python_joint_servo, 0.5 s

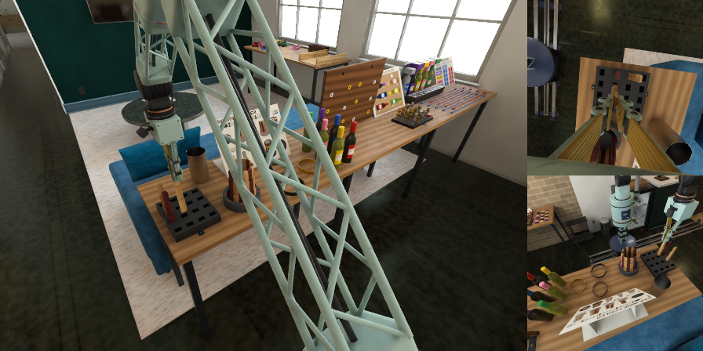R joints 2 41 91 0 48 -92, 873 -36 238, 1 0 -100, 100 0 1, 8. Torso joints 152. Base. Camera 50 159 810, 65 -47 -59, -59 -81 0
arm.servo_j([0.041, 0.716, 1.580, -0.006, 0.840, -1.610])
arm.gripper.move(0.008)
torso.move(0.152)
base.move(0.000, 0.000, 0.000)

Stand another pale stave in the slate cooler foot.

arm.servo_j([0.099, 0.717, 1.545, 0.002, 0.879, -1.125])
arm.gripper.move(0.000)
